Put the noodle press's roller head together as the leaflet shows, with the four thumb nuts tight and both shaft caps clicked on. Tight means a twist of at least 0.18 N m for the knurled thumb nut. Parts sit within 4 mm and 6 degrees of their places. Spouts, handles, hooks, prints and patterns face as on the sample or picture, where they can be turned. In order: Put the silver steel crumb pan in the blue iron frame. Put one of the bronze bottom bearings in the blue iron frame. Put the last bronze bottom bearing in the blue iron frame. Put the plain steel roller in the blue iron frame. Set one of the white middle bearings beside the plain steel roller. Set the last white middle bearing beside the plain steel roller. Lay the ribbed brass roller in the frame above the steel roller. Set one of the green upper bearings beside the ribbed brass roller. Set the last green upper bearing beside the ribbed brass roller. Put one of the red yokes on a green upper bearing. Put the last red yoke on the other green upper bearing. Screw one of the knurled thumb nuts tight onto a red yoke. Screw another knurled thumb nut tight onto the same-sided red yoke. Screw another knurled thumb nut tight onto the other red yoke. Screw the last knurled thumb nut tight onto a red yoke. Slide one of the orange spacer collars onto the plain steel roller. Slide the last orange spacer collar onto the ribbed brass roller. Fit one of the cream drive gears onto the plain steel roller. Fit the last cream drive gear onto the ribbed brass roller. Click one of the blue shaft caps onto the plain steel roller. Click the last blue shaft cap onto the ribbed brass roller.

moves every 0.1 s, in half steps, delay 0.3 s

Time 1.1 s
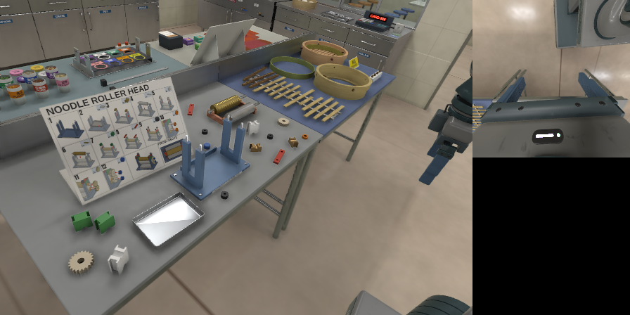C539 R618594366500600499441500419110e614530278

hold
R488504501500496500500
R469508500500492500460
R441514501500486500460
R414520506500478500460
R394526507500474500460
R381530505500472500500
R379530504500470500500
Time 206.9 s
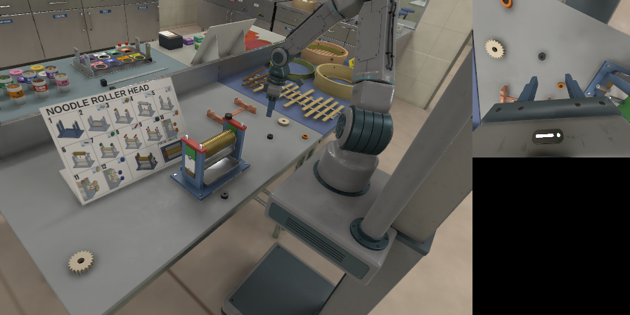C539 R554649503501600499480499402056e599525466

R508560506500426500500
R504556502502430501500e516548535
R500548500502440501500
R500540500500460500500
R498530499500478500500
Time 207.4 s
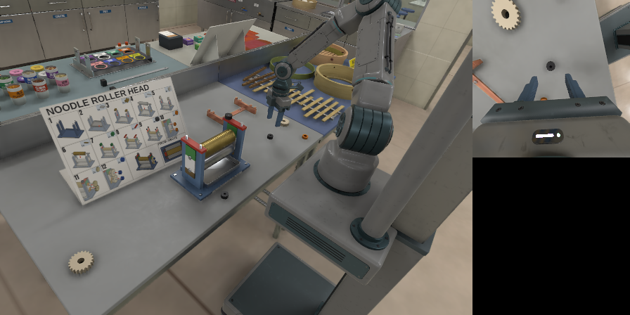C539 R560663507501600499550498413056e606537476

R500516500
R501504498
hold
R500500500500500500500
R500500500
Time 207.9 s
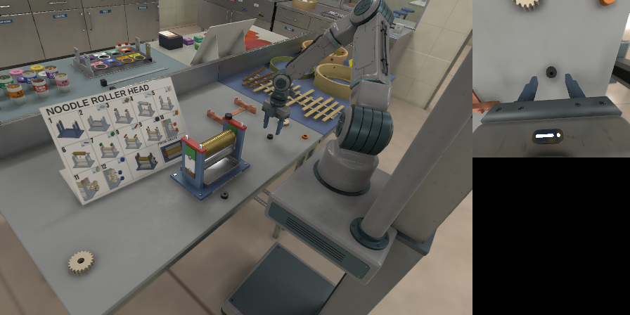C539 R560673507501600499576499435056e607545482

hold
hold
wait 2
R502510501
R501520503
R501530503
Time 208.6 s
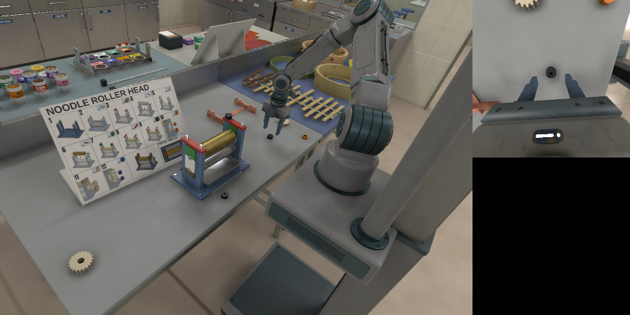C539 R560673507501600499576499435056e607545482

R502536501
R500530500
R500520500502500501500
R500510500
hold
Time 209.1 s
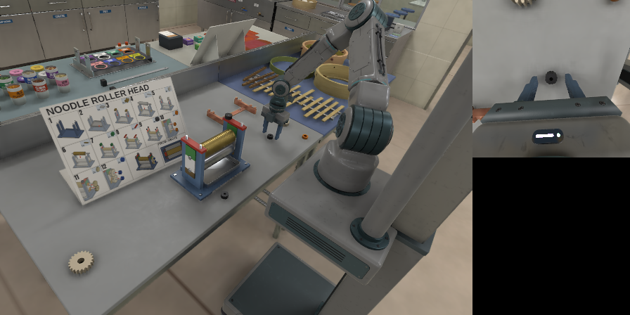C539 R560680507501600499576499435056e606549485

R500500500
R500500500500500500460
R500500500500500500460
R500500500500500500460
R500500500500500500475
hold
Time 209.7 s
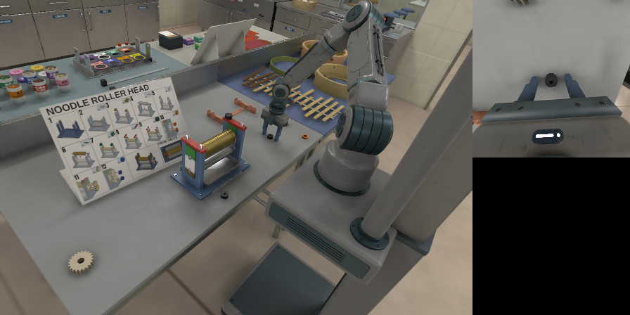C539 R560682507500600500576500435038e604551486

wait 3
R500480500500498500500
R500458500500492500500
R501430498500472500500e533466474
R497410496500452500500e545458464
R489394486500438500500e542450456
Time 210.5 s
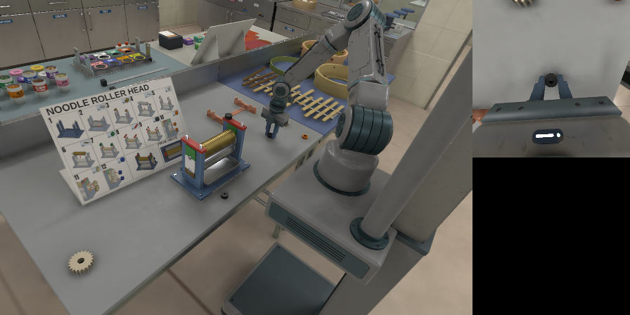C539 R560679507500600500577500436025e605549485

R479390471498432499500e532448454
R464402448498430499500e515452458
R448418429498430499500e500458464
R439432417500430500500e489466472
R433444410500430500500e483476480
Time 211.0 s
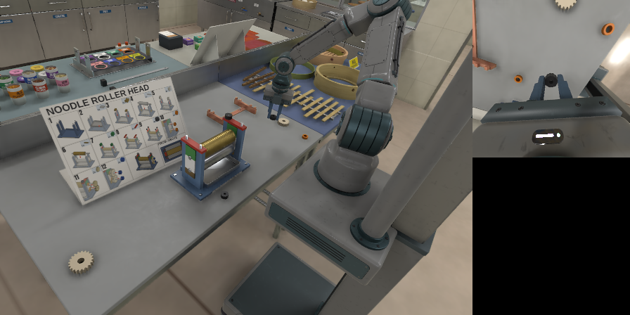C539 R557653503500600500598500481025e614537474

R432452409498430499500
R432456409498430499500
R431458407497430501500
R432462405499430502500
R436472414499436502500
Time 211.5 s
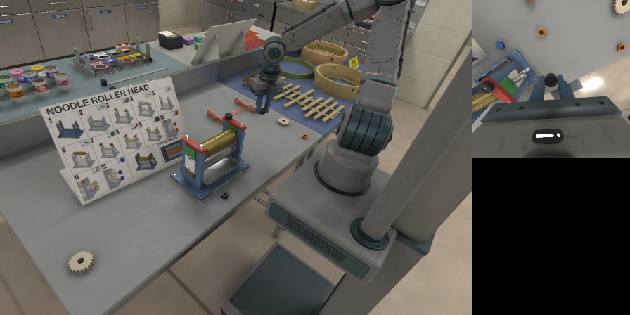C539 R537635478501600500585499553025e609527467

R445488427498444499500
R468512457498464499500
R489528486500484500500
R499520497499494502500
R502506501
